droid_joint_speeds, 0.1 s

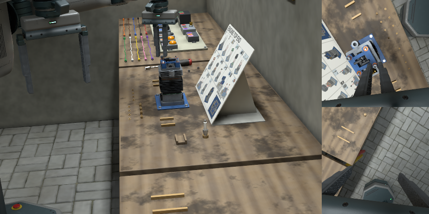R joints 117 35 -107 51 -72 103 -125, 732 -404 348, 0 1 -100, -64 -77 0, 128. L joints 96 55 -85 94 -86 100 139, 620 390 198, -1 0 -100, -98 -18 1, 17. Torso joints 653. Base. Camera 1492 -1371 734, -42 83 -36, 90 43 -6

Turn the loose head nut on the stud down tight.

[0.00, 0.00, 0.00, 0.01, 0.00, 0.00, 0.00, 0.00, -0.01, 0.03, 0.01, 0.03, -0.01, -0.03, 0.01, 1.00, 0.000, 0.000, 0.000, 0.00]
